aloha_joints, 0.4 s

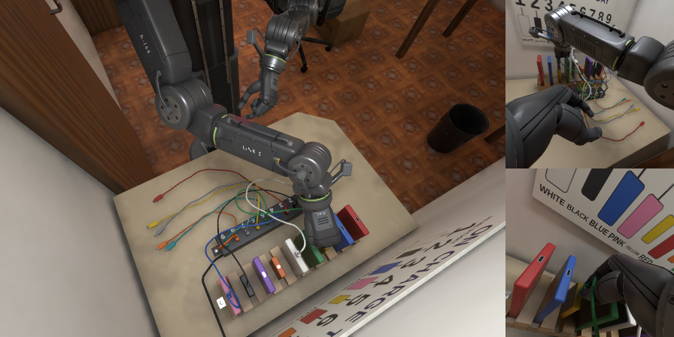R joints 40 10 -34 68 0 -67 53, 666 -136 148, 11 7 -99, 93 -35 8, 0, tips 12 34 105, 14 50 106, 5 38 53, -9 36 47, -19 36 42. L joints 0 13 -50 128 11 -64 65, 314 -115 204, -19 -73 -66, -98 16 10, 10, tips 13 -23 104, 13 -56 105, 5 -36 62, -8 -34 55, -18 -33 50. Torso joints 935. Base. Camera 671 -340 759, -35 25 -90, 57 82 1
[0.007, 0.219, -0.866, 2.226, 0.201, -1.117, 1.127, 0.13, 0.013, -0.023, 0.104, 0.013, -0.056, 0.105, 0.005, -0.036, 0.062, -0.008, -0.034, 0.055, -0.018, -0.033, 0.050, 0.695, 0.169, -0.587, 1.192, 0.000, -1.162, 0.927, 0.00, 0.012, 0.034, 0.105, 0.014, 0.050, 0.106, 0.005, 0.038, 0.053, -0.009, 0.036, 0.047, -0.019, 0.036, 0.042, 0.935, 0.000, 0.000, 0.000]

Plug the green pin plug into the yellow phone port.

[0.011, 0.217, -0.865, 2.223, 0.204, -1.119, 1.126, 0.13, 0.012, -0.023, 0.104, 0.012, -0.056, 0.106, 0.005, -0.036, 0.062, -0.008, -0.034, 0.055, -0.018, -0.033, 0.049, 0.691, 0.165, -0.589, 1.162, -0.001, -1.138, 0.929, 0.00, 0.017, 0.065, 0.088, 0.020, 0.017, 0.088, 0.005, 0.038, 0.053, -0.009, 0.037, 0.047, -0.018, 0.036, 0.042, 0.935, 0.000, 0.000, 0.000]
